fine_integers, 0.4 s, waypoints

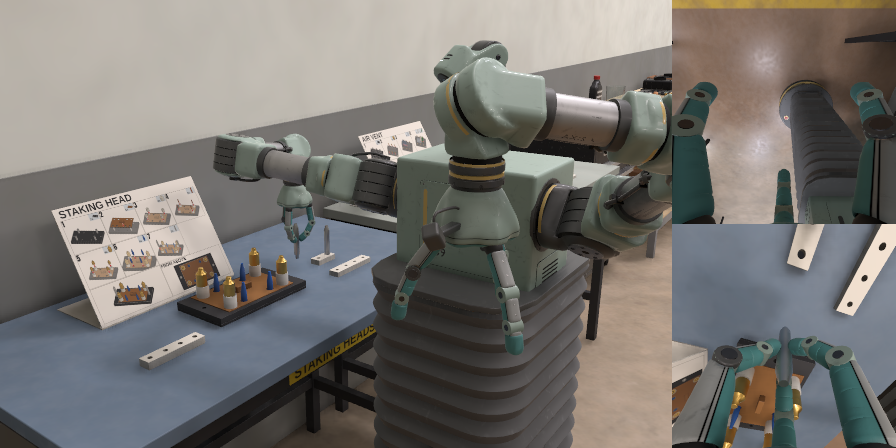R -166 -651 110, 0 -1 -100, 20 98 -1, 9, tips 0 -12 146, 12 7 146, -11 6 146. L 487 229 366, 0 0 -100, 51 -86 0, 142, tips 0 82 147, 71 -41 147, -71 -41 147. Base. Camera 1139 569 698, -74 -61 -30, -63 77 -2
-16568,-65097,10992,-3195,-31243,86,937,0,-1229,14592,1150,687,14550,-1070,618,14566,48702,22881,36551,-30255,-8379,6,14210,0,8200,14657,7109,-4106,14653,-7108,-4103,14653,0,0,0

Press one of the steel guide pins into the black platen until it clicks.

-8522,-64169,10181,-3194,-31262,-22,0,0,668,13492,-885,-556,13118,1117,-771,13022,48641,22908,36578,-30277,-8385,-8,14210,0,8202,14656,7109,-4106,14652,-7110,-4104,14653,14,1,-1
